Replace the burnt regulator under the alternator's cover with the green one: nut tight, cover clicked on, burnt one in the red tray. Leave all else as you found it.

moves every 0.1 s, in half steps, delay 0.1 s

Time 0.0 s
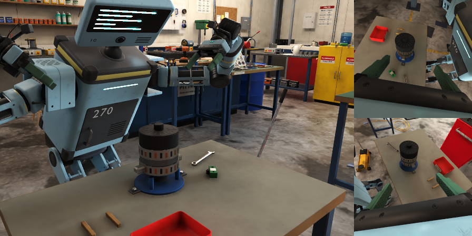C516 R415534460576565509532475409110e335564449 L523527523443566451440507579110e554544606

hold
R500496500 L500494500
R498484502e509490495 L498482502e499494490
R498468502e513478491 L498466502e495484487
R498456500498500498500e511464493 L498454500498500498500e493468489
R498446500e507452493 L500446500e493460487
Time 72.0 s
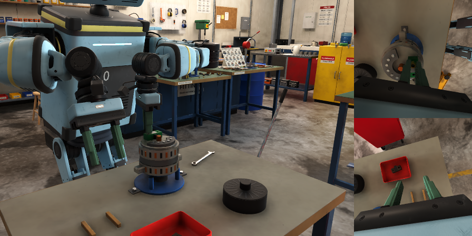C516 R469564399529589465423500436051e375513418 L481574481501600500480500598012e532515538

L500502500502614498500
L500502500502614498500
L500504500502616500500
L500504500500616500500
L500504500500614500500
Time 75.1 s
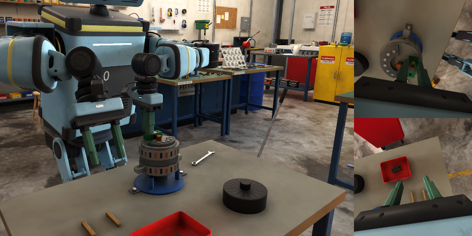C516 R469563399529589465423500436051e375513418 L481574481502600501424501565021e531516538

L500500500498384500500
L500500500500384500500
L500500500500384500500
L500500500498384500500
L500500500498382500500e502502502
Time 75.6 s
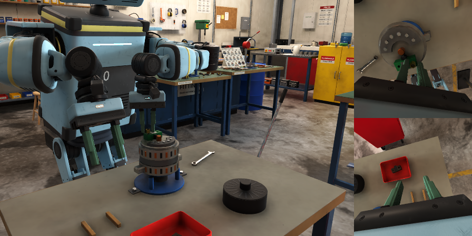C516 R469563399529589465423500436051e375513418 L481574481502600500407502464021e532518538

L500500500500382500500
L500500500500384500500
L500500500500384500500
L500498500500390500500
L500500500500426500500
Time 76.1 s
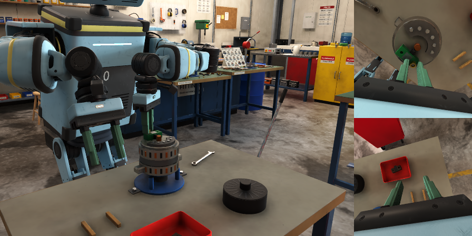C516 R469563399529589465423500436051e375513418 L481574481502600501486501401021e531520538

L500500500500464500479
hold
hold
hold
hold
hold
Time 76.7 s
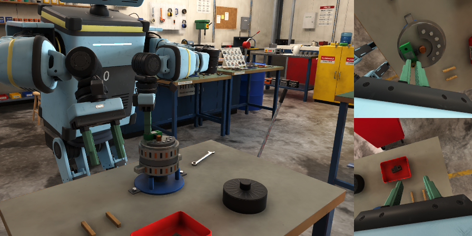C516 R469563399529589465423500436051e375513418 L481574481502600501502501400012e531520538

L500500500500548500500
L500500500500596500500
L500500500500614500500
L500500500500616500500
L500500500500616500500
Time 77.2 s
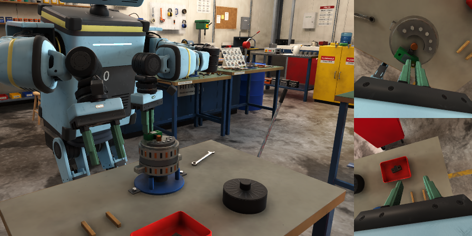C516 R469563399529589465423500436051e375513418 L481574481502600500431501427012e532519538

L500500500500616500500
L500500500500616500500
L500500500500616500500
L500500500500616500500
L500500500502616500500
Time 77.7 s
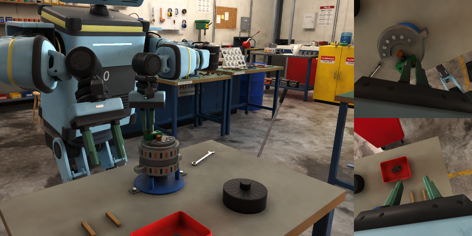C516 R469563399529589465423500436051e375513418 L482574481501600500403501526012e532517539

L498500500502618498500
L498500500500616500500
L498500500500616500500
L498500500500618500500
L498500500500618500500
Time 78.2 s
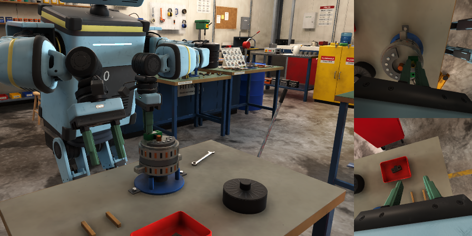C516 R469563399529589465423500436051e375513418 L482574481502600500467500594012e532516538

L498500500502616500500
L498500500502616500500
L498500500502616500500
L498500502502616500500
L498500502502616500500
